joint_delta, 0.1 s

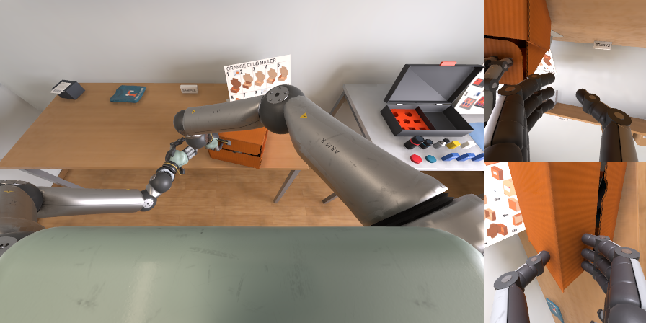R joints 84 -21 -117 60 -71 -33 9, 606 122 1005, 62 -15 -77, -75 18 -64, 46, tips 0 -32 144, 23 32 147, 0 32 146, -23 32 147. L joints 46 58 -113 103 61 -22 -31, 574 257 1014, 96 -21 -18, 21 98 -3, 31, tips 0 25 145, 23 -24 147, 0 -24 146, -23 -24 146. Torso joints 912. Base. Head 0 60. Camera 121 3 1621, 49 0 -87, 0 -100 0

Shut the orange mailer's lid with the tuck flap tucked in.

R471496505487498448495485t500505499i500497500m500498500r500498500 L508517500495484513522499t500500500i500500500m500500500r500500500 B500500500
